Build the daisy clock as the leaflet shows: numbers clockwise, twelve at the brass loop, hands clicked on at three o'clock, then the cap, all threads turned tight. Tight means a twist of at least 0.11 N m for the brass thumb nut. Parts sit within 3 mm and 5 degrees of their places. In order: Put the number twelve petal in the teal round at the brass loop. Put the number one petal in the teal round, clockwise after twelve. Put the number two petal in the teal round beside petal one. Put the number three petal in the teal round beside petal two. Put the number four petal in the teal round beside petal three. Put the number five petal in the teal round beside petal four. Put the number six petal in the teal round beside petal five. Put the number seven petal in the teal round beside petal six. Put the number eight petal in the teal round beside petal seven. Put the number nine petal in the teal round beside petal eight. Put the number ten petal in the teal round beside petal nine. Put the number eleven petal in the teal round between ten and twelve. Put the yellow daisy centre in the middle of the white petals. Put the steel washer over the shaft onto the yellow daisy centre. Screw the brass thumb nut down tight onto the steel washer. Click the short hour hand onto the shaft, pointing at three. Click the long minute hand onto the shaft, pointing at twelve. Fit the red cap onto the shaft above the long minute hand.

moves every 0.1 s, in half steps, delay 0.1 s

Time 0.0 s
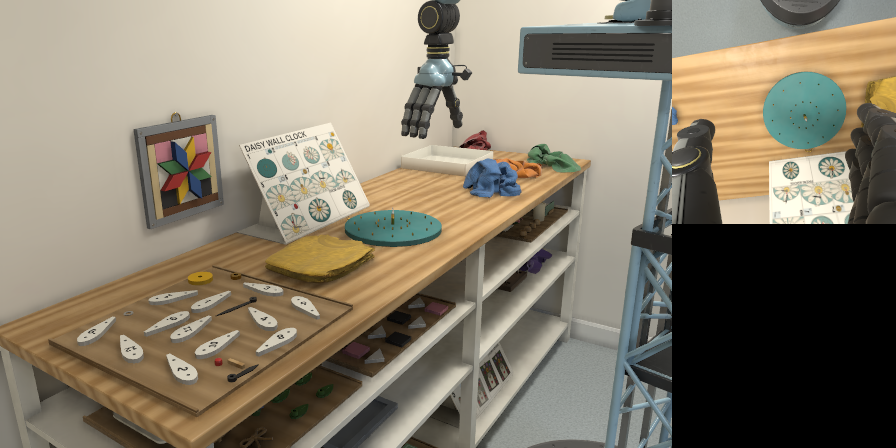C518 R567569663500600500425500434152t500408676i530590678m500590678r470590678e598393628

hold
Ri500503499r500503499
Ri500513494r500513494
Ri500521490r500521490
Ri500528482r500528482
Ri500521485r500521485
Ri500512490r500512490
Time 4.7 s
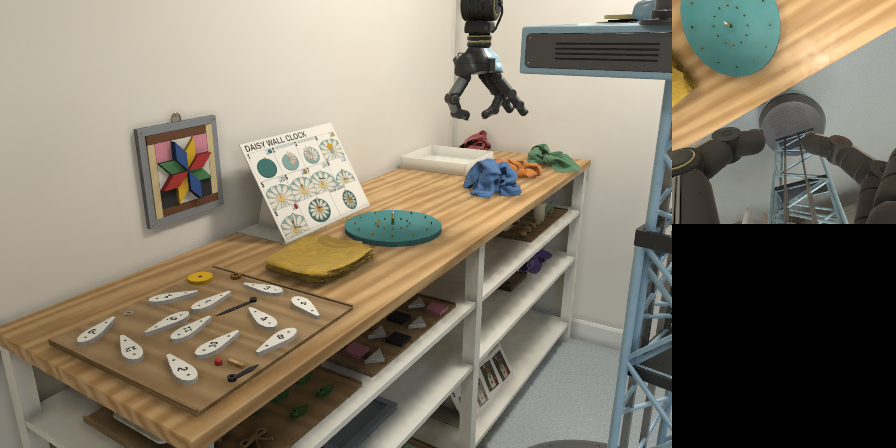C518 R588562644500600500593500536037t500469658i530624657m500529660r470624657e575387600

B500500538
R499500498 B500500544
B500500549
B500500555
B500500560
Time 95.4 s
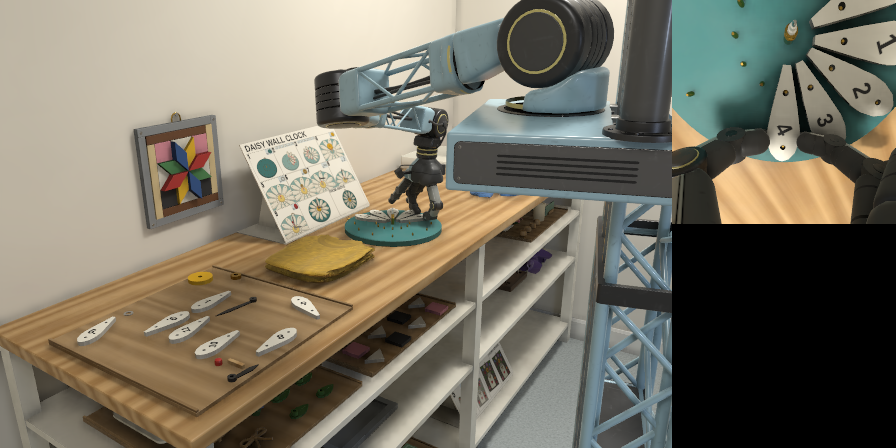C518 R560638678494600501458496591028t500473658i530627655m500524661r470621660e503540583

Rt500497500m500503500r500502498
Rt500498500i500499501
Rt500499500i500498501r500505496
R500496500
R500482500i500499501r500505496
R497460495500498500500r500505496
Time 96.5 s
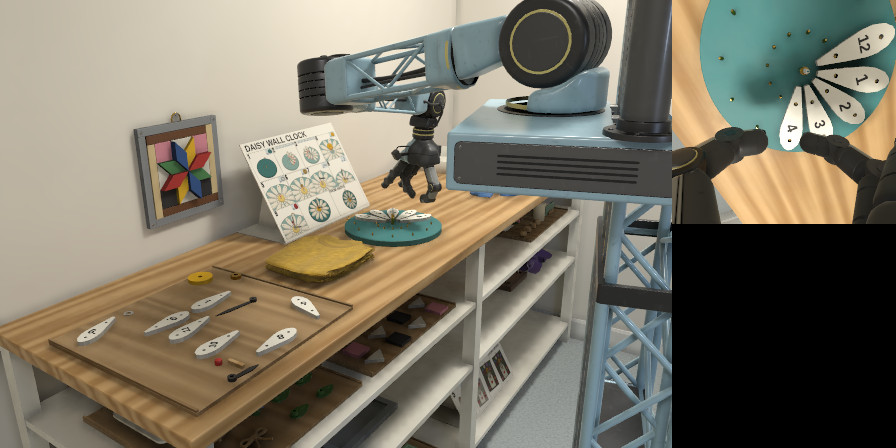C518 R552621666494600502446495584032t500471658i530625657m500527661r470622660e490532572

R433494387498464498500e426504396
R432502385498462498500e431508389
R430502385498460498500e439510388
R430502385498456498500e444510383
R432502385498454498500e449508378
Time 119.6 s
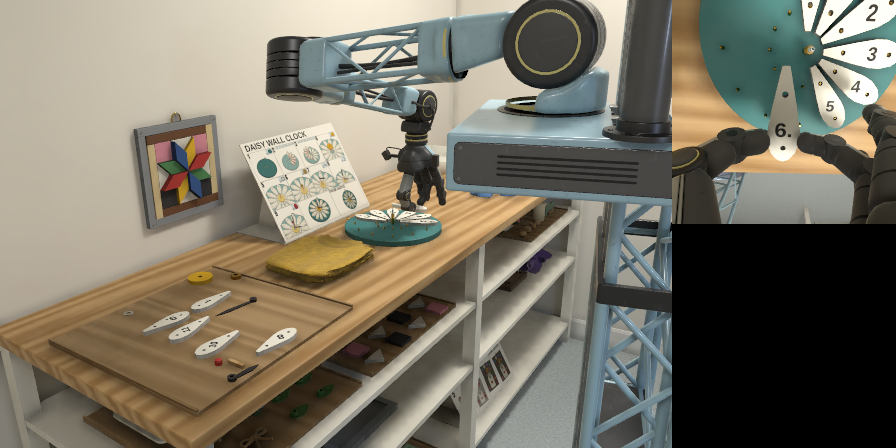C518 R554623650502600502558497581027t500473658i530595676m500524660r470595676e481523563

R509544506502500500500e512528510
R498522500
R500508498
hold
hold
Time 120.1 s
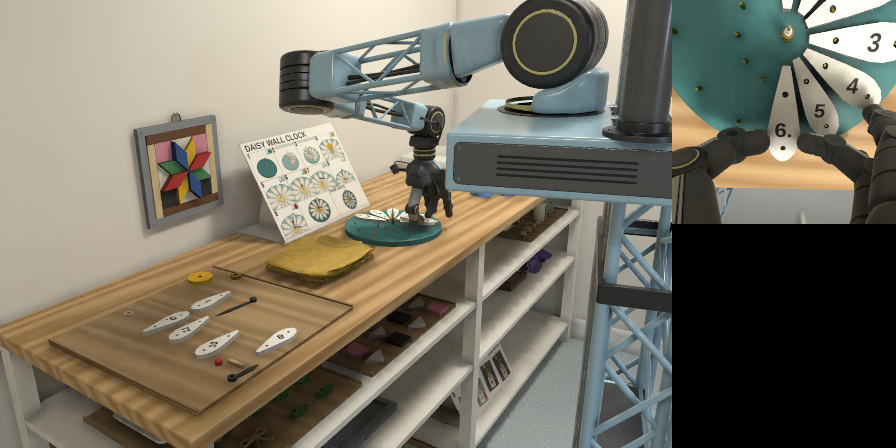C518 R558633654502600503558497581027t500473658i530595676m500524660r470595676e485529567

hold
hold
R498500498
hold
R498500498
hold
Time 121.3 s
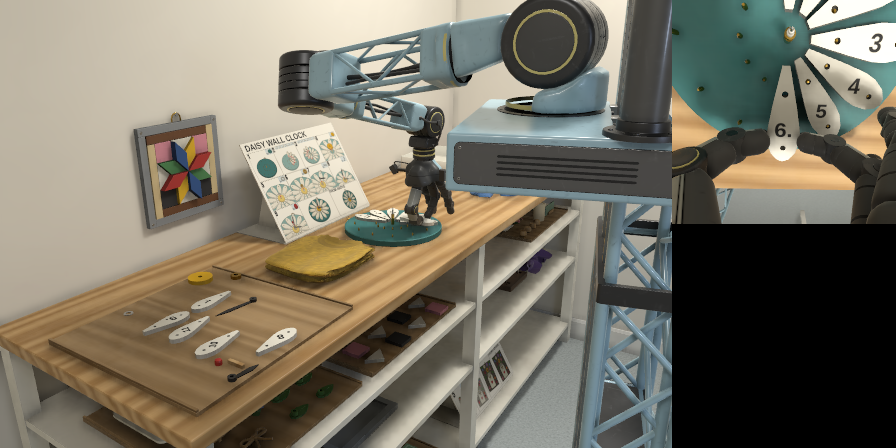C518 R558633653502600503558496581027t500473659i530609668m500523660r470609668e485529566

Ri500512491r500512491
Ri500509493r500509493
Ri500505496r500505496
hold
hold
R500502500
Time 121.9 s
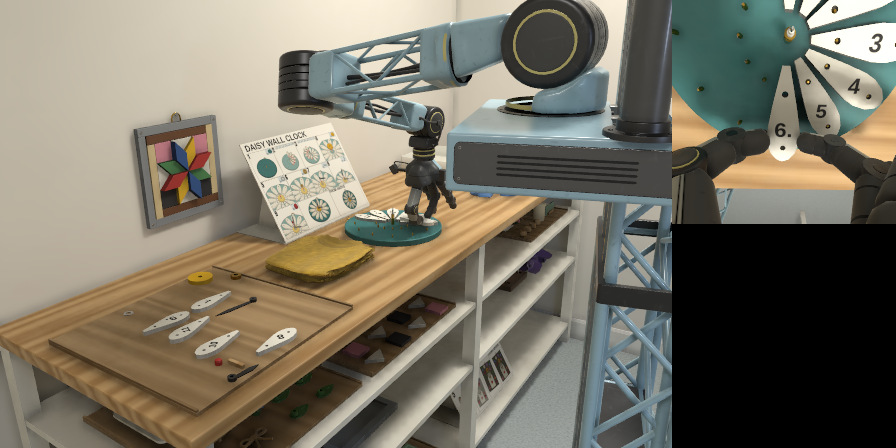C518 R558633653502600503558496581027t500473659i530624658m500523660r470624657e485529566

R500506502498500502500
R499510504497500505500
R499510504
R498510502
R498510500
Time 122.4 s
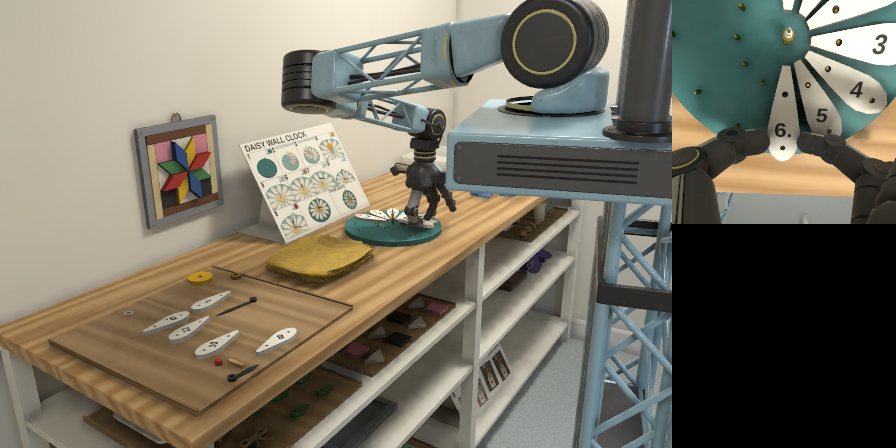C518 R558635654500600502558499581027t500473659i530624657m500523660r470624657e487529568

R500510500
R502510500
R500510500e502514498
R500508500e502512498
hold
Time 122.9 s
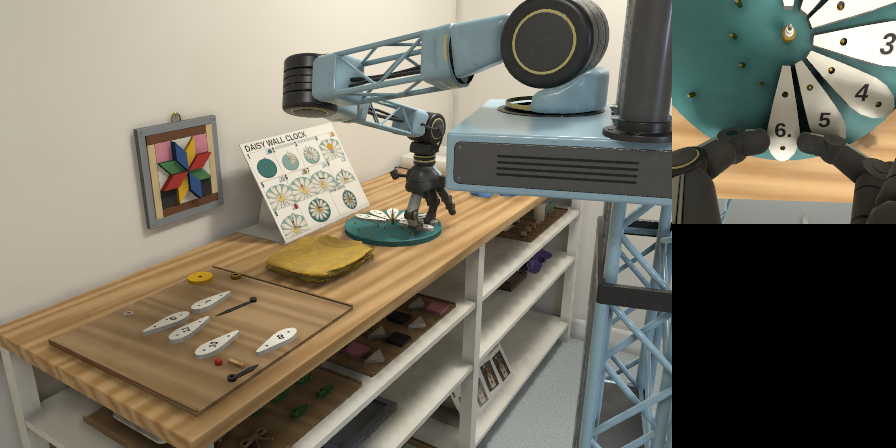C518 R558637654500600502558499581027t500473659i530624657m500523660r470624657e487531569

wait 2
Rt500507497i500502499m500489495r500502499
Rt500502499i500501500m500497499r500501500
Rt500499500i500499500m500501500r500499500
Ri500499501
Rt500498500i500502498m500502500
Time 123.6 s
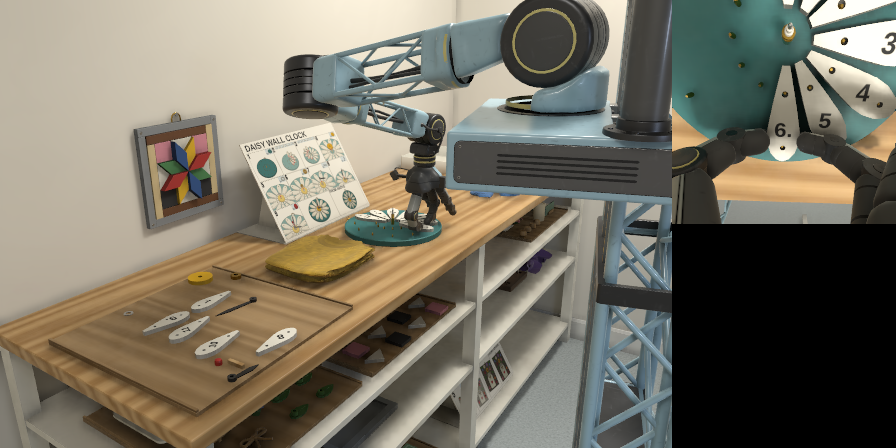C518 R558638654500600502558499581027t500473659i530625657m500523660r470625657e487532568

Rt500497500i500503497m500503500r500500499
Rt500498500i500504496r500501499
Ri500502498
R500496500i500503497r500504497
R500484500
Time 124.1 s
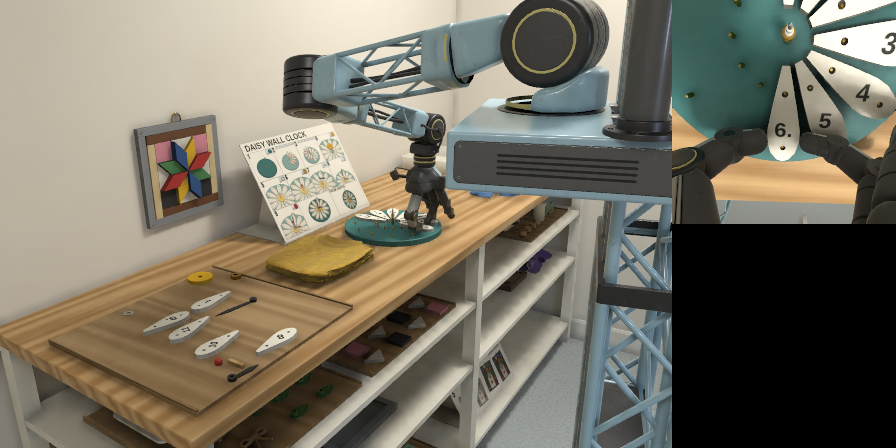C518 R558638654500600502558499581032t500471658i530623659m500526660r470617664e487532568

R498466498500502500500r500504497
R490438490500506500500t500501500r500505496e483466487
R475422478500510500500r500505495e469454469
R446428454500516500500r500504496e451448440
R420448434500522500500r500504497e440454414
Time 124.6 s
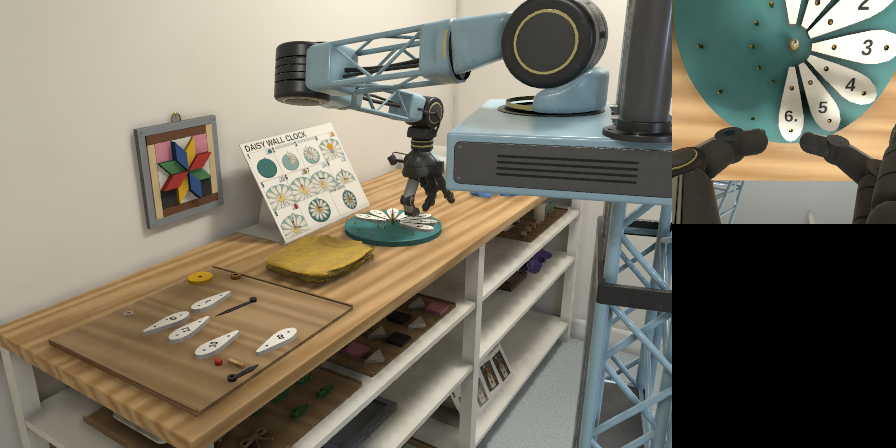C518 R552623650500600503564498577032t500471658i530623659m500527660r470621660e481522562

R402476420498528498500r500505496e436468394
R398492416498530498500r500504496e444478393
R397500414498532498500r500501499e449476390
R400502416498534500500e456474391
R398502416498536500500r500503497e461478387
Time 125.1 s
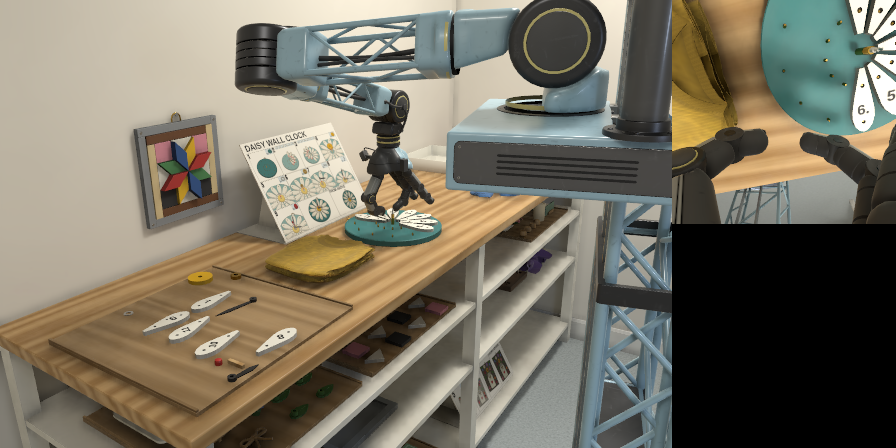C518 R527620629501600503583498556032t500471658i530623659m500527660r470623659e467514534

R398500416498538498500r500503497e467476386
R395500415498538498500e473472385
R397500414498540500500e480472392
R400500418500540500500
R400500418500542500500e491474396
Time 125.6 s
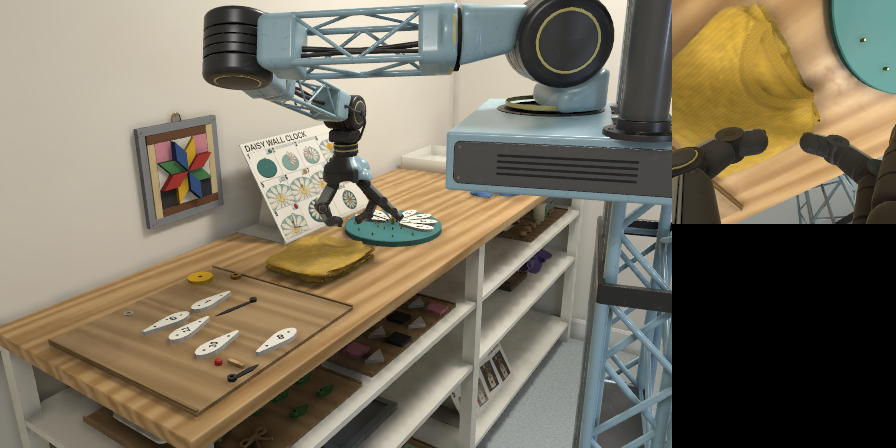C518 R503620609502600502596498528032t500471658i530623659m500527660r470623659e461509511

R398500416498542500500e496480397
R400500416498540498500e501484402
R400500418498540498500e504482409
R398498418498540500500e507480413
R400500416498540500500e509482423
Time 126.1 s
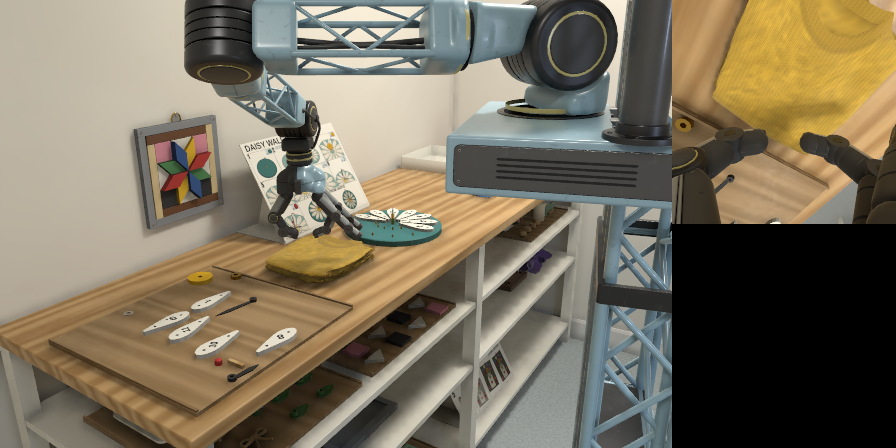C518 R477619588503600501600497491032t500471658i530623659m500527660r470623659e460504484

R400502416498538500500e511486424
R400500418500536500500e514488428
R400502418500534500500e515492434
R400500416500534500500e515494442
R398498418498532500500e515494444
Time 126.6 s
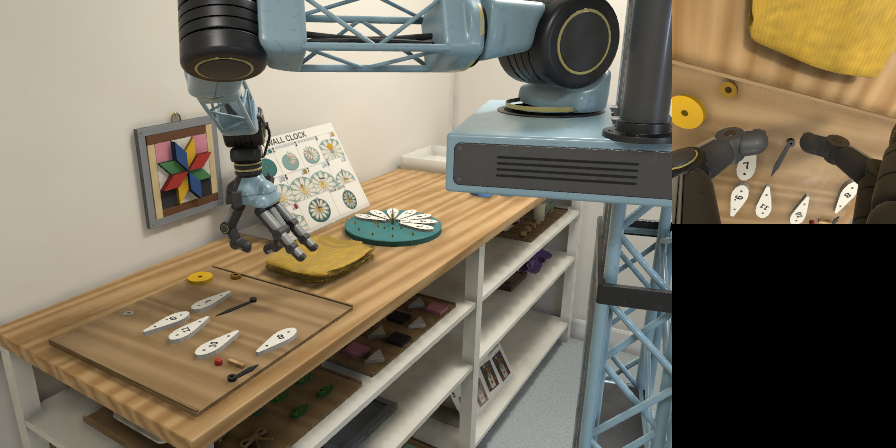C518 R451620566504600499591496458032t500471658i530623659m500527660r470623659e463501465

R400506418498528500500e513506453
R405520423500524500500e512514459
R424544438500518502500e507528474
R449562457498512502500
R476556480e498538500
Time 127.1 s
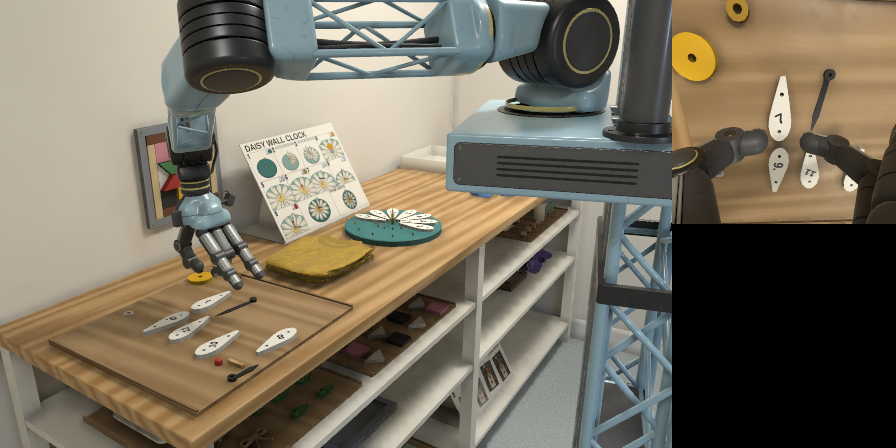C518 R427628546504600498579496439032t500471658i530623659m500527660r470623659e467506453

R493540495
R502520500
hold
hold
hold
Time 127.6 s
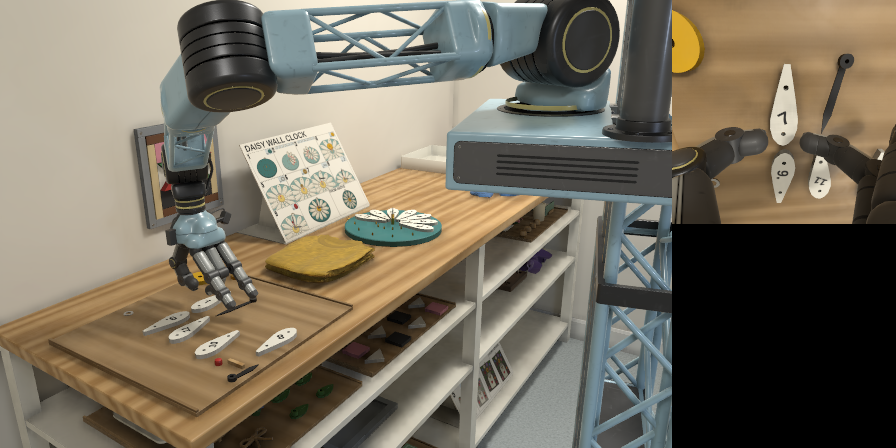C518 R426633546503600498579496439032t500471658i530623659m500527660r470623659e466510454

hold
hold
R500500502
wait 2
R502502500
R502510500t500497500m500502500
R502520500
R502528500
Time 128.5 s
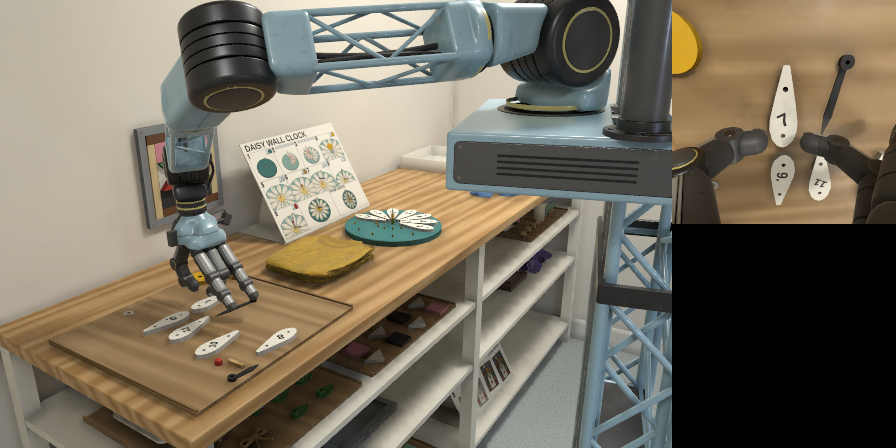C518 R426634546503600498579496439034t500471658i530623659m500527660r470623659e466510454

R500530500
R502524500e502522498
R502518500500502500500e502518498
hold
R500502500
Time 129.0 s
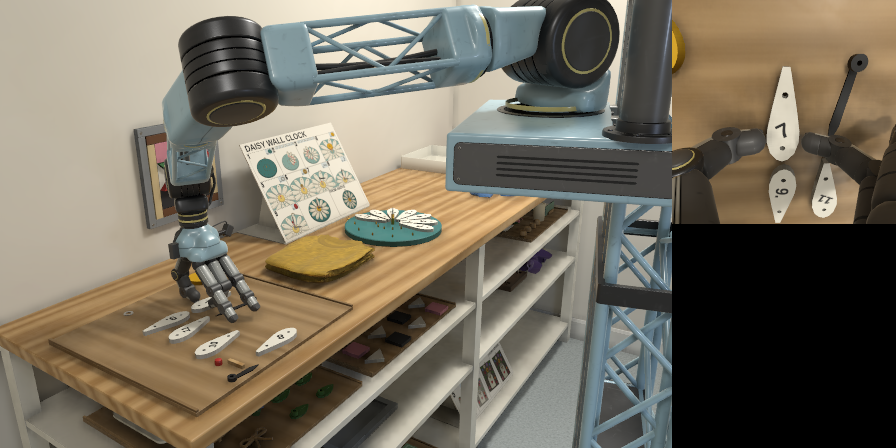C518 R426640545503600498578496438037t500469658i530623659m500529661r470623659e466515455

hold
R500500500
Rt500504500i500502498m500498500r500502498
Rt500507500m500494500
hold
Rm500494500
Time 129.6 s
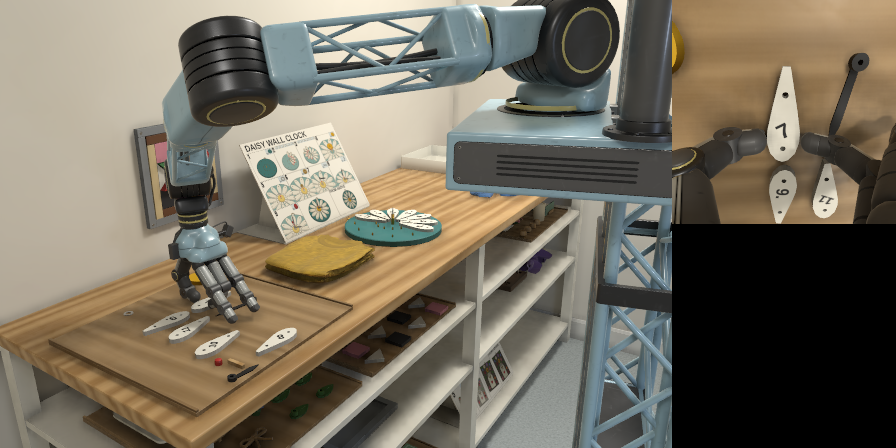C518 R426641545503600498578496438033t500471658i530622659m500527661r470622659e466514455

Rt500498499m500499499
Rt500501498i500501499m500494497r500502498
Ri500500499r500500499
Rt500503498i500499500m500494498r500499500
R500498500i500499500m500494498r500499500
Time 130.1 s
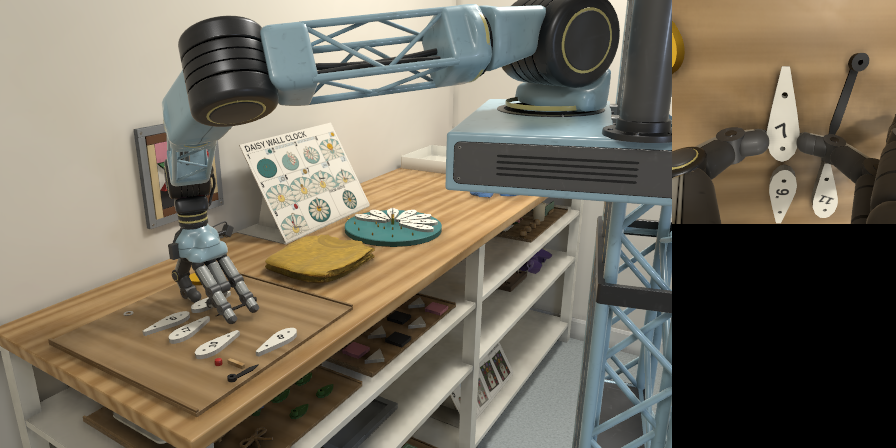C518 R426641545503600498578496438028t500472658i530619662m500523660r470619662e466514455

R500496500t500505498i500501499m500493497r500501499
R500492500i500502498m500492497r500502498
R500484500t500506498i500502498m500491496r500502498
R502472502i500502499m500490496r500502499
R507442507500496500500t500507497i500502498m500489495r500502498e502464489
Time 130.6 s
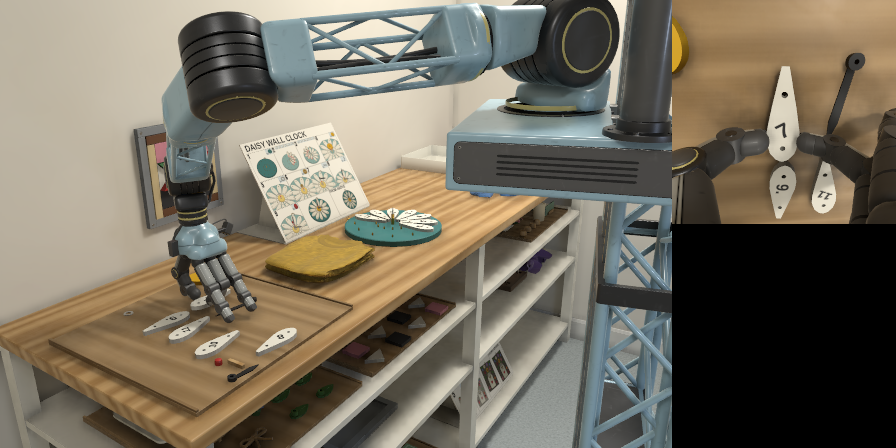C518 R426638545503600498578496438027t500473658i530613667m500523660r470613667e466513455

R517416515500492500500t500508497i500502498m500488495r500502498e504448489
R542414536500488500500t500508496i500499500e500446502
R571432559500484498500t500509496i500494504m500487494r500494504e496452519
R591462580500480498500i500492505m500486494r500492505e489472539
R600486584500476500500t500510496i500492505m500485493r500492505e485492550
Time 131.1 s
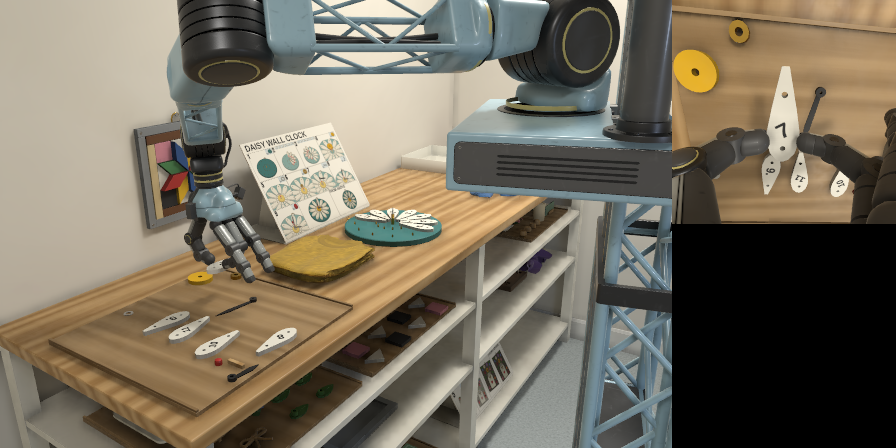C518 R437620554503600498584497446027t500473658i530612667m500523660r470612667e466502455

R605498585500474500500t500510495i500492505m500484492r500492505e484500560
R603500586500472498500i500492505r500492505e484502562
R601500586500472498500i500492504m500485493r500492504e485508566
R603500588502472498500r500494503e486512572
R603500586502470500500r500496502e487510580
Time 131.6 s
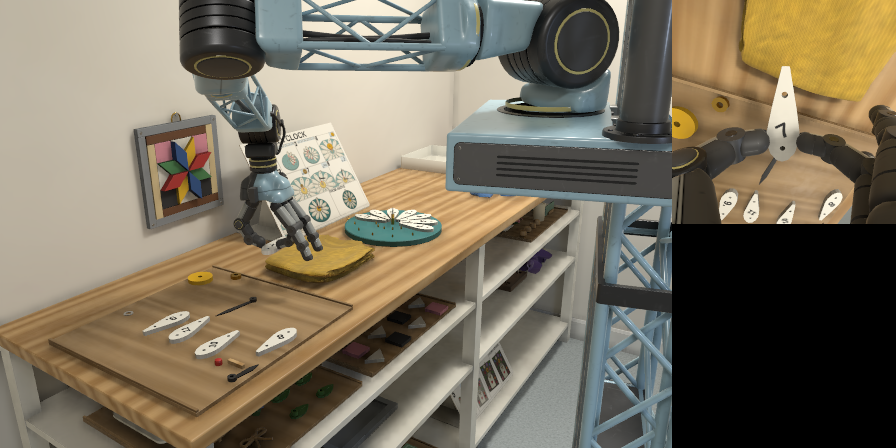C518 R463620576503600499595497468027t500473658i530599674m500523660r470600674e462501470

R603500586500468500500i500496501r500496502e489514586
R603498586500468500500m500486493e493518589
R603500586500468500500t500509496e496522591
R602500584500468500500e499522596
R603496586502468500500e503518599
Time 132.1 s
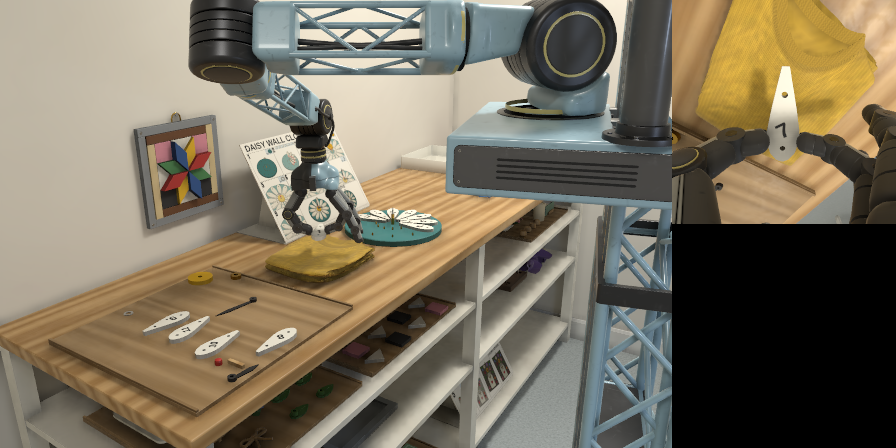C518 R490620598503600500600497497027t500473658i530594676m500523660r470595676e460505493

R603500586502470500500e508520602
R605504585502472500500e514524609
R601498586500472500500e518518609
R603498586500474498500e526524609
R603498586502476498500e532524608
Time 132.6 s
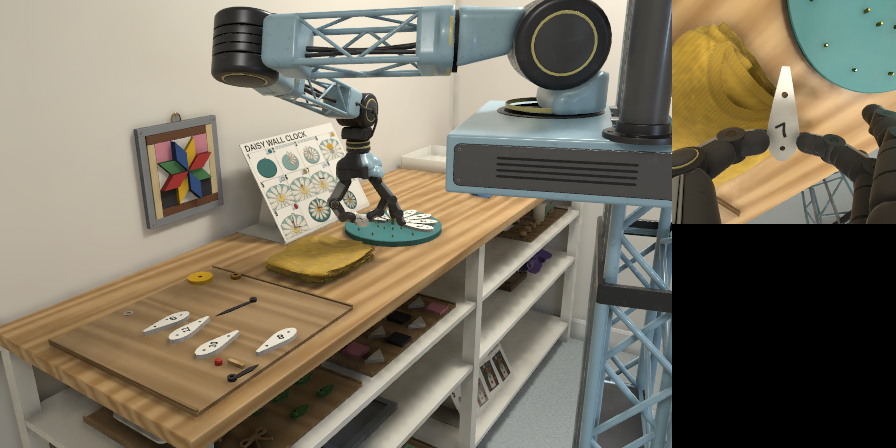C518 R516620620503600500597497523027t500473658i530594676m500523660r470595676e463509521

R602500584502478500500e538520609
R604508583502480500500e545526611
R598516582502482500500e547532605
R579536568e546538589
R558556547502496500500e540544566
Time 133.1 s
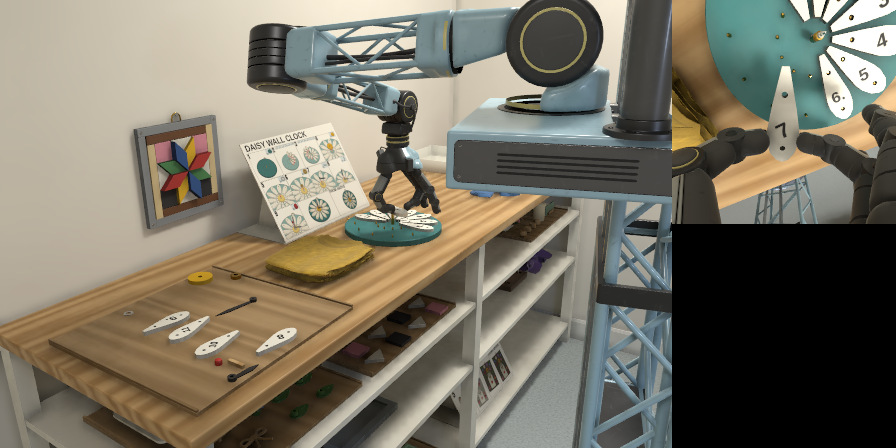C518 R542622642504600501591496541027t500473658i530594676m500523660r470595676e473516549

R531558524e525542536
R510544508e510532510
R498522498502500500500
hold
hold
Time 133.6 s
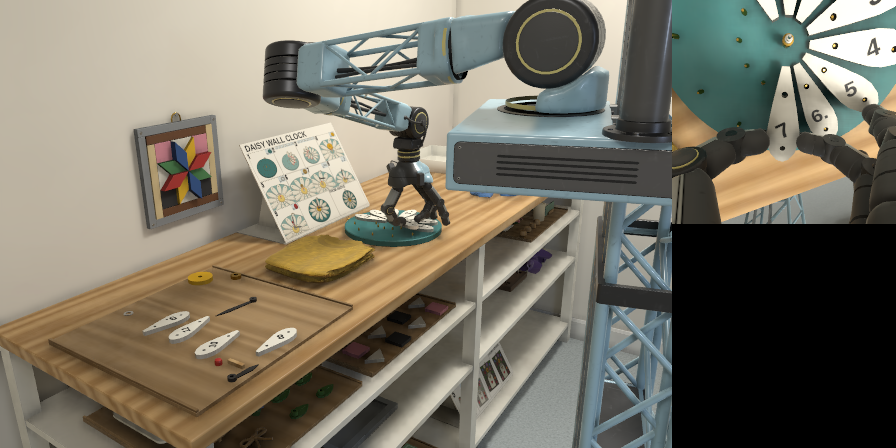C518 R548632646504600501591496542027t500473658i530594676m500523660r470595676e479524559

hold
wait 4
R498500498i500510495m500486494r500514492
Ri500514492
R500500500i500514492r500514492
Ri500514491r500514491
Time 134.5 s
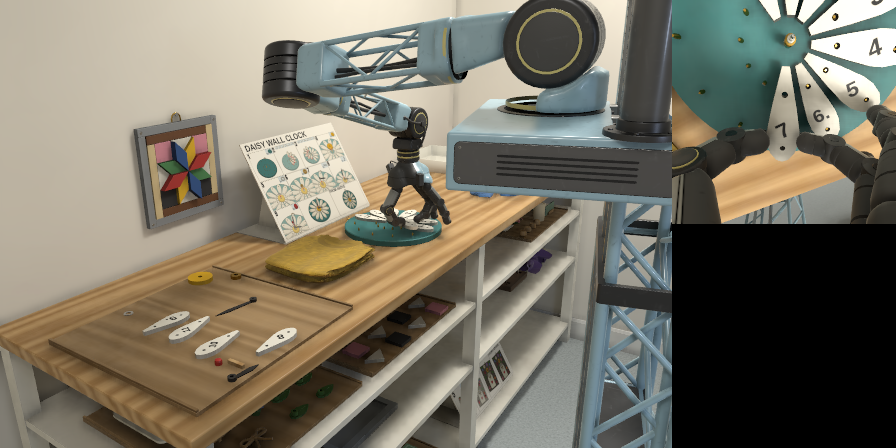C518 R547632646504600502591496542027t500473658i530601672m500523661r470604672e479524558

Ri500512492r500513490
Ri500509494r500513490
Ri500507496r500511491
Ri500505497r500506495
hold
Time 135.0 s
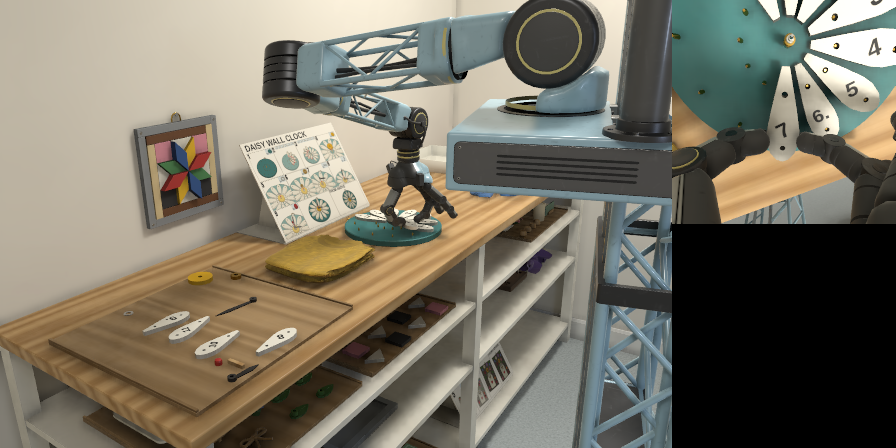C518 R548632646504600502591496542027t500473658i530618662m500523661r470623658e479524558

hold
R502502500500500502500
R502506500501502504500
R502510500
R502510500500502502500
R500512498
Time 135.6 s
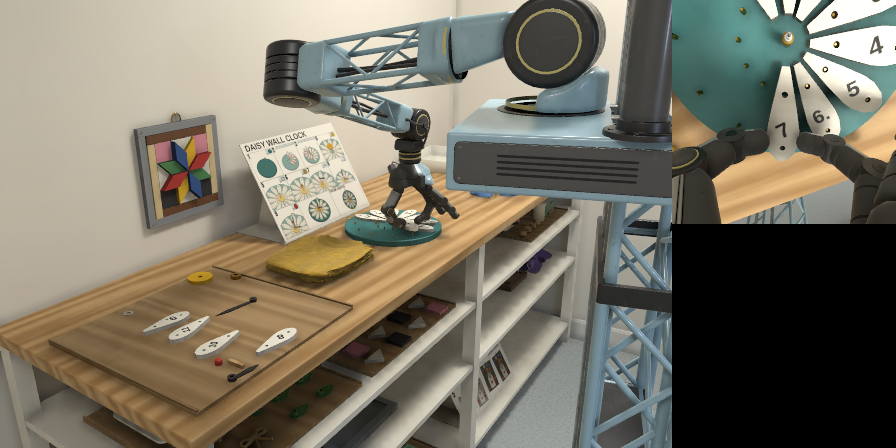C518 R548633646502600502591497541027t500473658i530621660m500523661r470625656e479524559

R500512498
R500512500
R500510500
R500510500
R500508498
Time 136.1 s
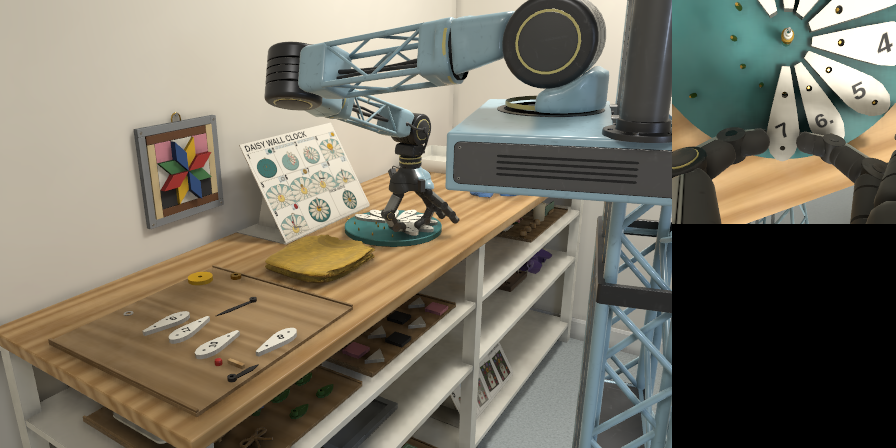C518 R548636646502600502591498541027t500473658i530621660m500523661r470625656e480525560

hold
R502502500
Re500506498
R500500500
hold
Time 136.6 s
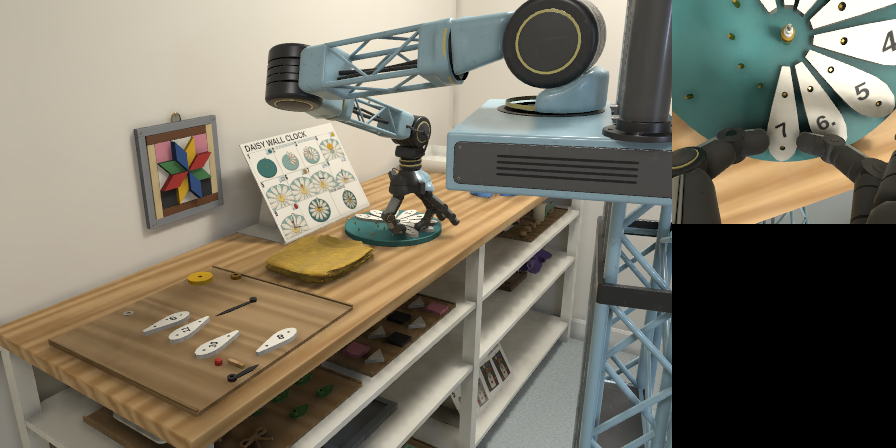C518 R548638646502600502591498541027t500473659i530621660m500523661r470625656e480526560

Rt500506497i500504497m500491496r500501499
Rt500501499i500501499m500498499r500501500
Rt500499500i500499501m500501500
Rr500499501
Rt500498500m500502500r500499501
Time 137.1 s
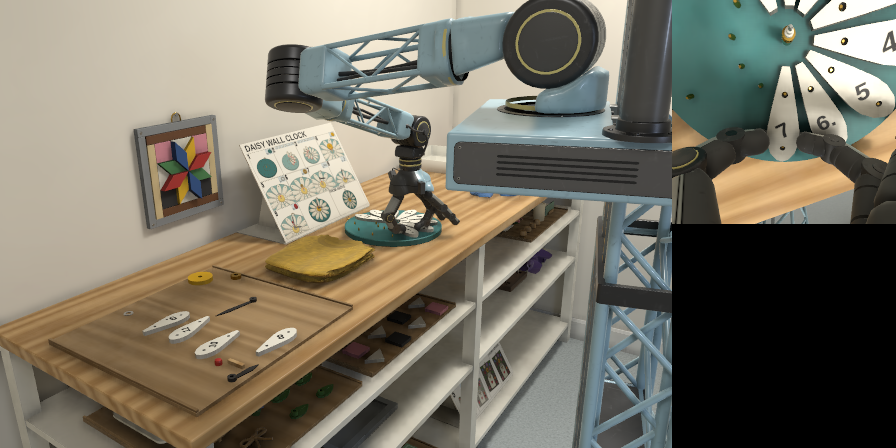C518 R548638646502600502591498541028t500473658i530622659m500523661r470626656e480526560

Rt500497500i500500499m500504500
Rt500499500i500502498
Ri500503497
R500496500m500500499
R500484500
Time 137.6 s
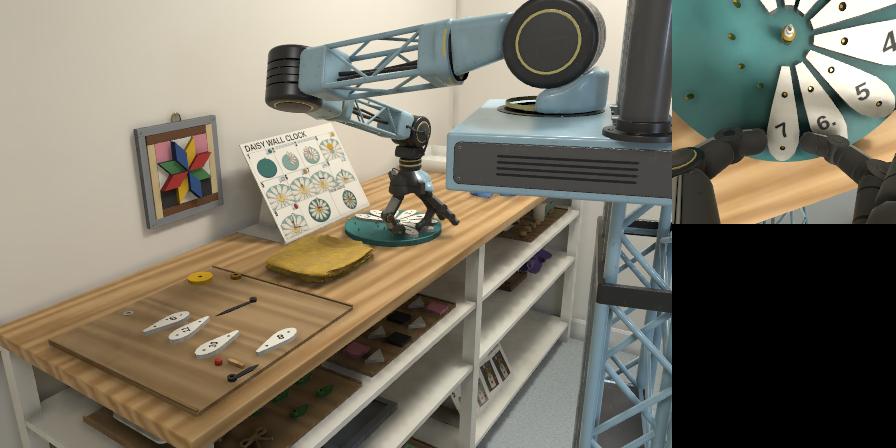C518 R548638646502600502591498541033t500471658i530623658m500527661r470625656e480526560

R499464496500498502500i500501499e495480497
R493436487500492500500e484462483
R484420469500484500500e475454466
R465428438500476500500i500501500e458452433
R449450406498468500500e448468402
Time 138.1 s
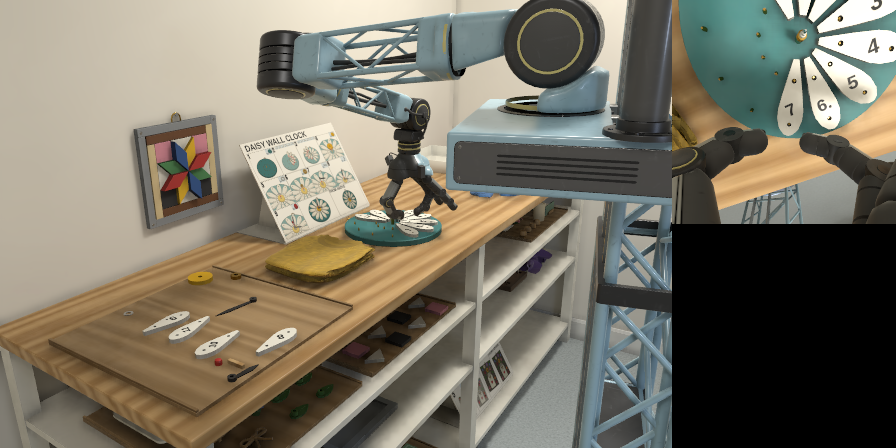C518 R546624642501600503588498547032t500471658i530624657m500526660r470625656e477519556

R437476390498460498500e446478384
R436492384498456498500e454488381
R436500384498452500500e459492376
R438500384498450500500e463496367
R436500382498446500500e470496361
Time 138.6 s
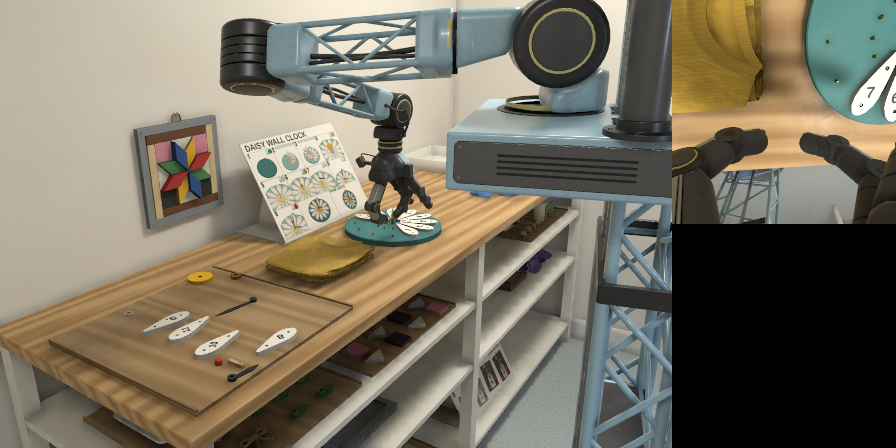C518 R530619614500600503564497577032t500471658i530625657m500526660r470625656e464514527

R436500384498444500500e478494358
R436500386498444500500e488496360
R438500386498444500500e496492356
R438500384500442500500e507496352
R436500384500440500500e517496350
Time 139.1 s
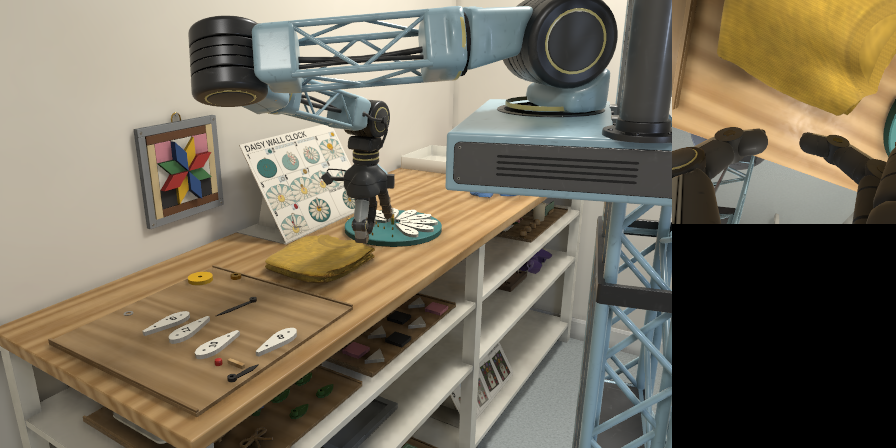C518 R514619584499600503519497598032t500471658i530625657m500526660r470625656e460513490

R436500384498440498500e526494354
R436500386498442500500e534492354
R438500386498444500500e543492359
R438498386500446500500e553486359
R438500386500448500500e561484365
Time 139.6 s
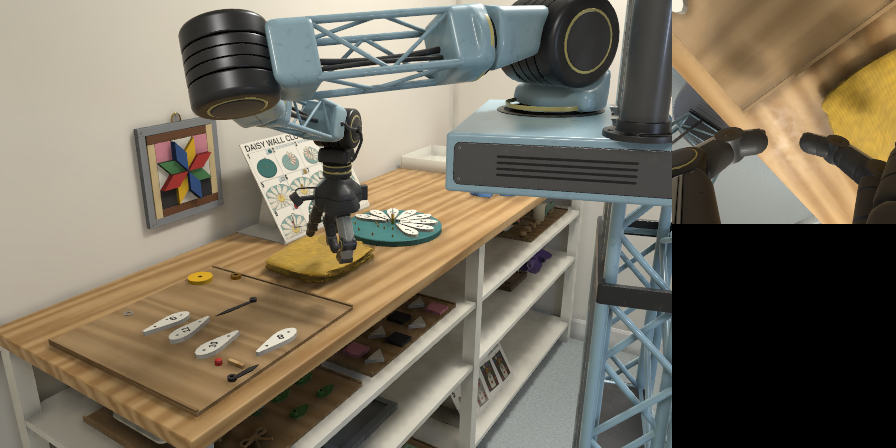C518 R497619554498600503467497594032t500471658i530625657m500526660r470625656e468512450

R438500386500450500500e567484376
R438502386498452500500e570486382
R437500386498456500500e574484391
R438506386498460500500e575484404
R442520395500466500500e569492419
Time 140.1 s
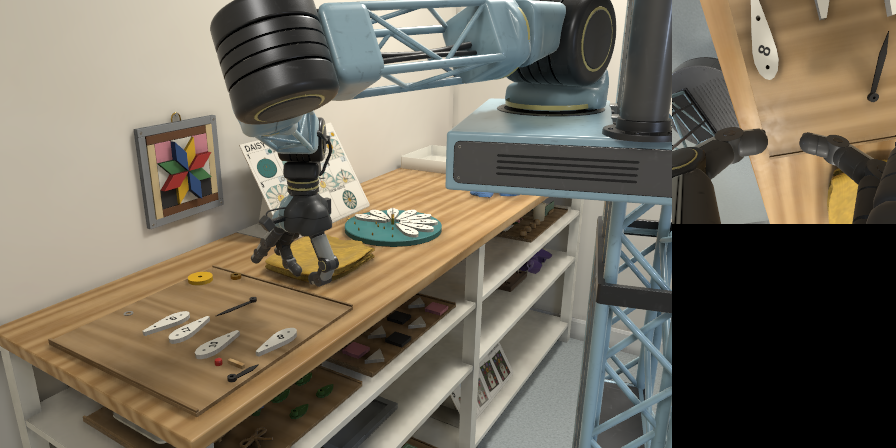C518 R481619525497600503430496572032t500471658i530625657m500526660r470625656e485508418

R455546417500474500500e549514447
R469560445498484502500
R485556476498492502500e510536490
R495538495e502532500
R500518500e498516502
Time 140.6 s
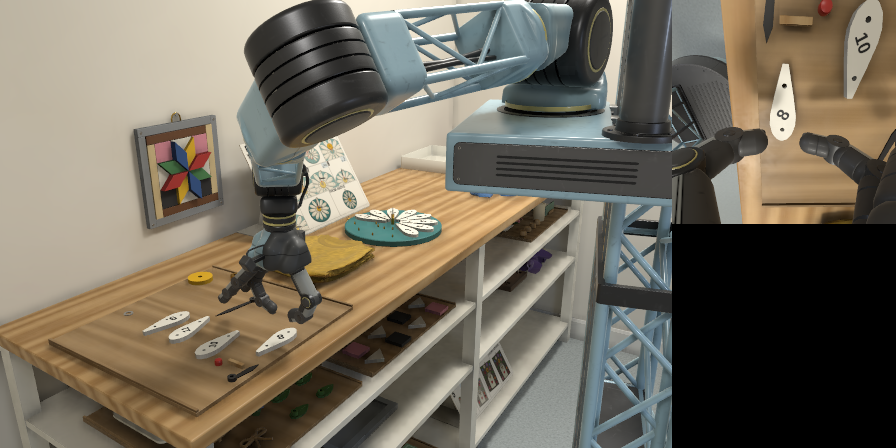C518 R472631509497600502419496559032t500471658i530625657m500526660r470625656e497512405

R500506500
hold
hold
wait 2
R500498502
R501498504
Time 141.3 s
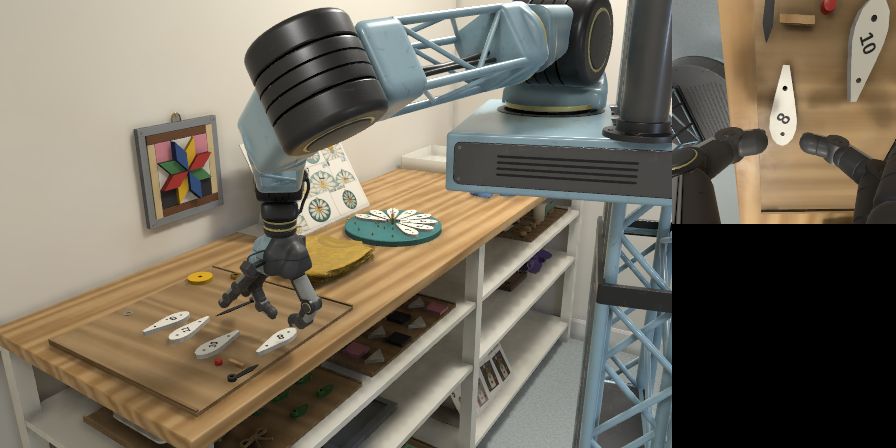C518 R472632509496600502419496559032t500471658i530625657m500526660r470625656e497514405

hold
hold
hold
R502512500t500498499m500503500
R500524498
R500532498500500498500t500498500
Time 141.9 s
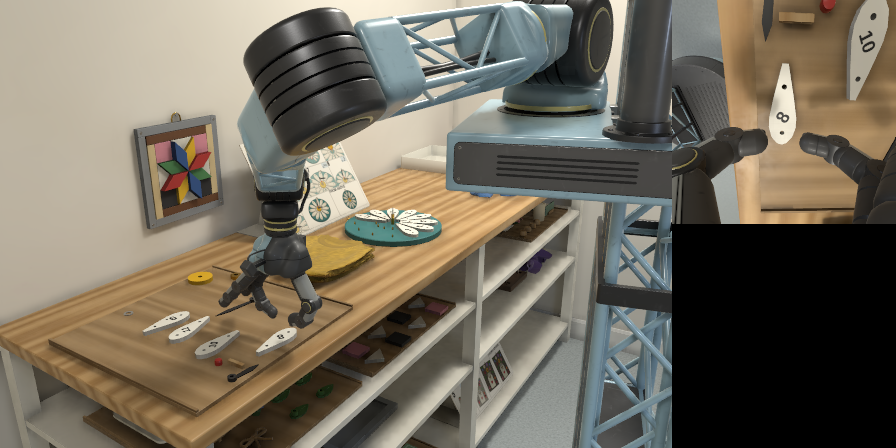C518 R472633509496600502419496559033t500471658i530625657m500527660r470625656e496514405

R500532500m500501500e500524500
R502528500
R500520500
hold
hold
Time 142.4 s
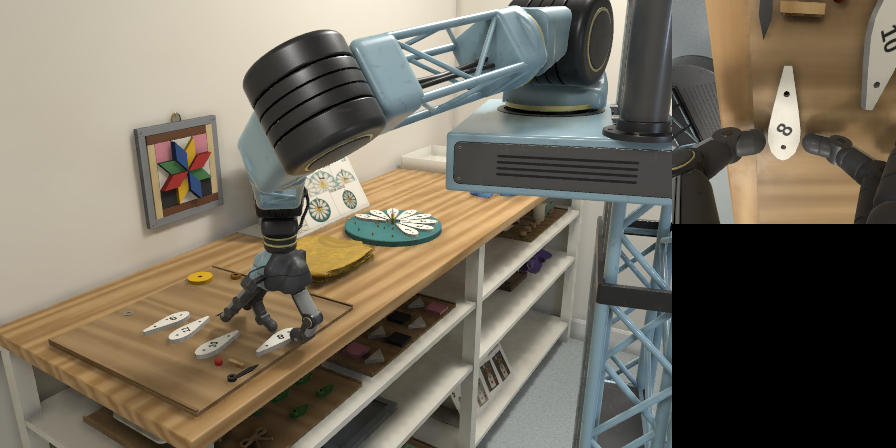C518 R472640509497600502419497559037t500469658i530625657m500529660r470625656e496520407

R502500500
hold
hold
hold
Rt500504500m500497500
Rt500506500m500495500
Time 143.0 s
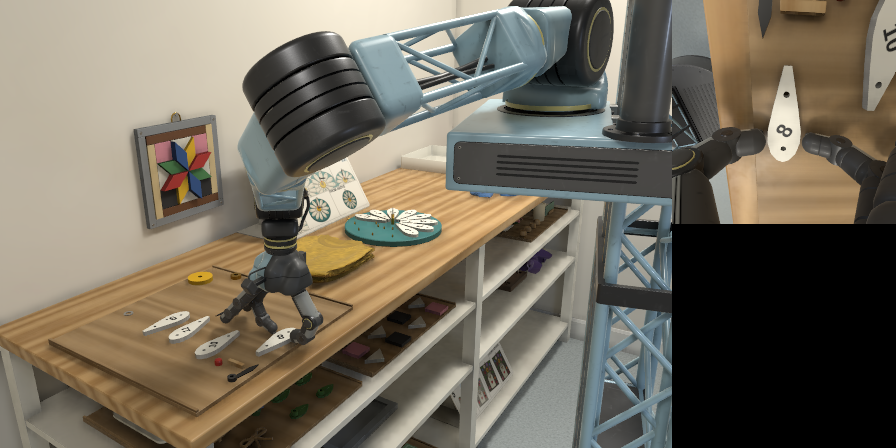C518 R472641509497600502419497559036t500469658i530625657m500529660r470625656e496520406

hold
Rm500495500
Rt500498500m500499500
Rt500500498i500499501m500495498r500497503
Ri500497502r500495504
R500500500t500503498i500496503m500495498r500495505
